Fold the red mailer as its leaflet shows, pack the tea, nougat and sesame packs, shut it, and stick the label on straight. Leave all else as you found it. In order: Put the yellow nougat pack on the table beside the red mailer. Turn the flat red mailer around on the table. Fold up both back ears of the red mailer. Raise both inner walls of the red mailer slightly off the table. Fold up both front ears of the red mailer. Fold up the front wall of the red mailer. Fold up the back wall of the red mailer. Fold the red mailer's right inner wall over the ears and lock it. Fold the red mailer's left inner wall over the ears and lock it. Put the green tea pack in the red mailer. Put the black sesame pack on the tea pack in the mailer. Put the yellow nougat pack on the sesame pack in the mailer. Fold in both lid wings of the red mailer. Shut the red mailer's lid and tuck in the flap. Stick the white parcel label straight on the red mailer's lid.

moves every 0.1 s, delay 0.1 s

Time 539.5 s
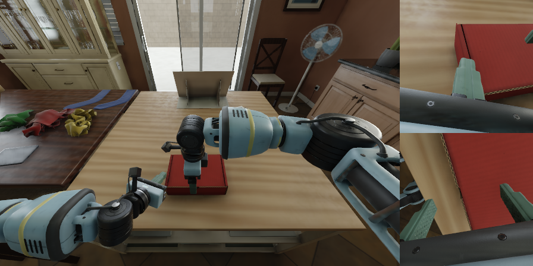C543 R499610311498600499503501600095e576549296 L470615315527552581593507465000e379570260 E500542

R506491522507515508500e518495498 L491487494490512508500
R506492523506516509500e519496497 L489489493490512508500
R506493523506516509500 L487490493491511508500
R507493522505515509500 L486491494491511508500
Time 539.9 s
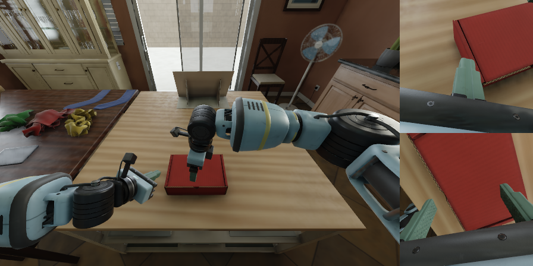C543 R501605321486598510526493596095e584548294 L465610312532567567584512448000e373557257 E500542

R508494522505515509500 L485493494490512508500
R509494522505515510500 L484493494490512509500
R510494521505515510500 L484493494490512509500
R511494522505515510500 L483493494490512508500
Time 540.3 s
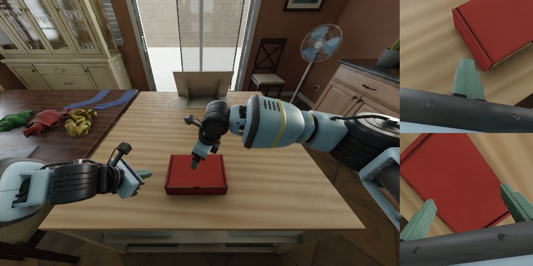C543 R504603329477595520545492589095e590549293 L459607310534578553574513434000e370550253 E500542

R511495521505514511500 L483493494490511508500
R512495520505514512500 L483493494490511509500
R513495520504514512500e519505492 L483493493490512509500e499487498
R514496519504514512460 L483493493490512508500e501488500
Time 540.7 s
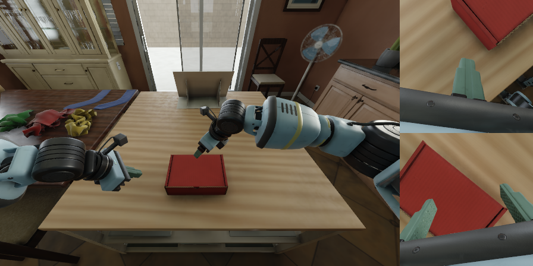C543 R510600339466588534567496574095e600552289 L451603307530589533558510419000e368542250 E500542

R514496519504513512460 L482493494490512508500
R515496517504513513460 L482493494491512508500
R517496516504513514460 L480490494494508506500
R518496515503512514465 L480489495497504503500
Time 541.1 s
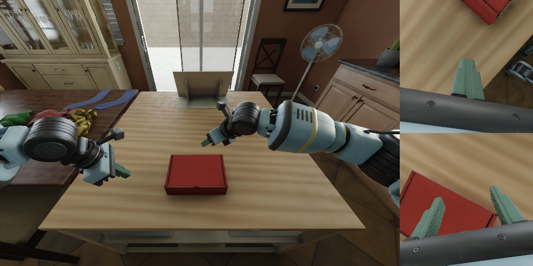C543 R515598346459580545579505562061e606555286 L444600305525595517544505410000e368540250 E500542

R518495513503511514500 L487493497498502501500
R518495512503511515500
R520495511503510516500
R521494509502509516500
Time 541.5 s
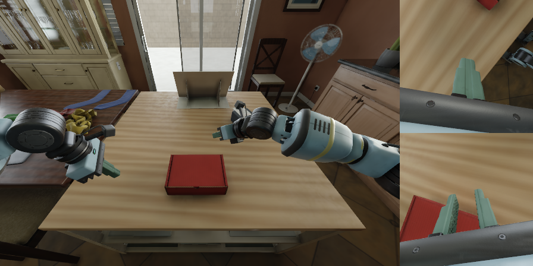C543 R524595353451566557586524546026e617562278 L439597303523597513540503408000e367539247 E500542

R522494506501509516500e520508481
R522494503501508517500e520507480
R522493500501507517500
R523494497500506518500
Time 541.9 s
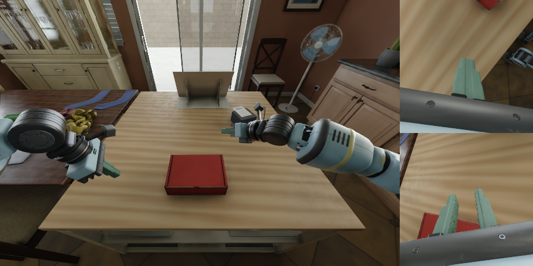C543 R532593355445553564583542537026e624565272 L439597303523597513540503408000e367539247 E500542

R523493494499504518500
R523494490498503518500
R523494486497501518500
R522496482496500518500
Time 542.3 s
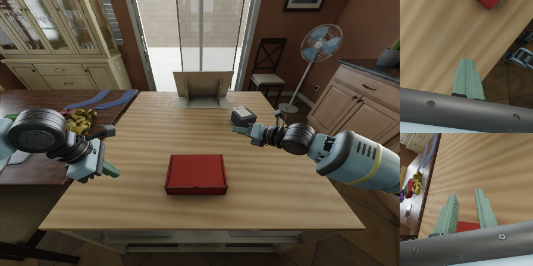C543 R543590353437539567571563531026e633567261 L439597303523597513540503408000e367539247 E500542

R517498483496499514500
R511499486497498509500
R508498488497498507500 L499500500
R508499488497499507500
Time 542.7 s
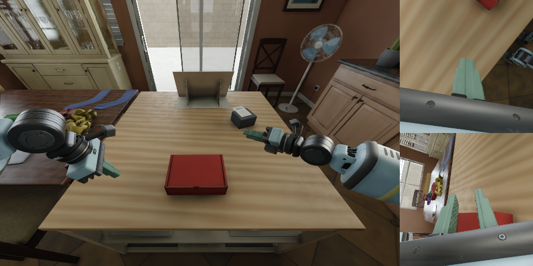C543 R551589345429528564555579527026e641562251 L439597303523597513540503408000e367539247 E500542

R509500487496498508500
R511501481494497509500
R513500475493496510500
R515500469492495511500
